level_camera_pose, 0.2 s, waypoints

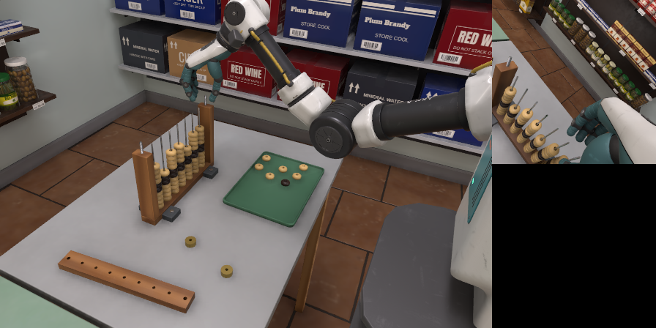R -88 386 848, 0 100 0, -100 0 10, 31, tips 15 24 124, 21 70 126, 3 70 125, -12 70 122, -28 72 109. Base. Camera 650, 3 57 82, 100 -4 0
R478596462500600500400500510031t500500500i500500500m500500500r500500500l500500500 B500500500

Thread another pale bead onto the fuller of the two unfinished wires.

R508616466500600499405500531032
